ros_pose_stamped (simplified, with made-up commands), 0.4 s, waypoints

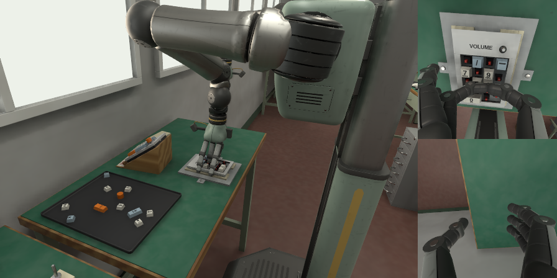R 414 -334 172, -1 0 -100, 1 100 0, 72, tips 0 -45 145, 23 44 147, 0 44 147, -23 44 147. L 318 16 33, 1 6 -100, -1 -100 -6, 0, tips 0 8 127, 23 -87 140, 0 -5 129, -23 -92 138. Base. Camera 51 759 479, 33 -85 -41, -93 -38 3
right_pose: {position: {x: 0.4141, y: -0.3340, z: 0.1718}, orientation: {x: -0.003, y: -1.000, z: 0.001, w: 0.003}}
right_gripper: {position: 0.0717}
right_thumb: {thumb_x: 0.0000, thumb_y: -0.0449, thumb_z: 0.1451}
right_index: {index_x: 0.0230, index_y: 0.0445, index_z: 0.1469}
right_middle: {middle_x: 0.0000, middle_y: 0.0445, middle_z: 0.1469}
right_ring: {ring_x: -0.0230, ring_y: 0.0440, ring_z: 0.1471}
left_pose: {position: {x: 0.3183, y: 0.0158, z: 0.0326}, orientation: {x: -1.000, y: 0.005, z: -0.003, w: 0.030}}
left_gripper: {position: 0.0000}
left_thumb: {thumb_x: 0.0000, thumb_y: 0.0084, thumb_z: 0.1266}
left_index: {index_x: 0.0230, index_y: -0.0875, index_z: 0.1398}
left_middle: {middle_x: 0.0000, middle_y: -0.0048, middle_z: 0.1287}
left_ring: {ring_x: -0.0230, ring_y: -0.0921, ring_z: 0.1379}
base: {forward: 0.0000, left: 0.0000, turn_left: 0.000}

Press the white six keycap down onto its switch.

right_pose: {position: {x: 0.4146, y: -0.3342, z: 0.1719}, orientation: {x: -0.004, y: -1.000, z: -0.003, w: 0.002}}
right_thumb: {thumb_x: 0.0000, thumb_y: -0.0453, thumb_z: 0.1451}
right_index: {index_x: 0.0230, index_y: 0.0443, index_z: 0.1464}
right_middle: {middle_x: 0.0000, middle_y: 0.0440, middle_z: 0.1464}
right_ring: {ring_x: -0.0230, ring_y: 0.0446, ring_z: 0.1478}
left_pose: {position: {x: 0.3277, y: 0.0559, z: 0.0467}, orientation: {x: -0.999, y: 0.005, z: -0.002, w: 0.032}}
left_gripper: {position: 0.0189}
left_thumb: {thumb_x: 0.0000, thumb_y: 0.0221, thumb_z: 0.1305}
left_index: {index_x: 0.0230, index_y: -0.1019, index_z: 0.1292}
left_middle: {middle_x: 0.0000, middle_y: -0.0195, middle_z: 0.1304}
left_ring: {ring_x: -0.0230, ring_y: -0.0991, ring_z: 0.1326}
base: {forward: 0.0001, left: 0.0000, turn_left: 0.000}
